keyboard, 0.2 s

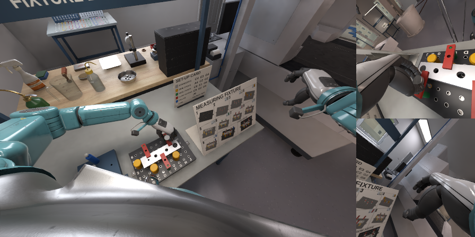R 378 276 321, 14 83 54, 20 -56 80, 65, tips 15 6 125, 24 87 125, 7 87 126. L -58 562 293, -1 100 0, -99 -1 12, 22, tips 16 -28 124, 24 -64 125, 6 -64 125. Base. Head 14 53. Camera 660, 0 80 60, 100 0 0

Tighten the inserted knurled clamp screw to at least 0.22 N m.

L> w1 e23 x15
